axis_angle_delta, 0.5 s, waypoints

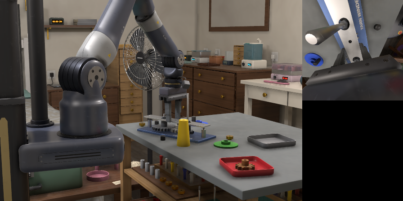R 437 239 65, 1 0 -100, -87 -50 -1, 43. Base. Camera -139 -1289 389, 30 94 -16, 95 -30 -1

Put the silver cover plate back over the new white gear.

position: -0.3 0.0 -0.8; rotation: -0.21 0.01 0.98 0.5; gripper: 3.4
base: 0.0 0.0 0.0
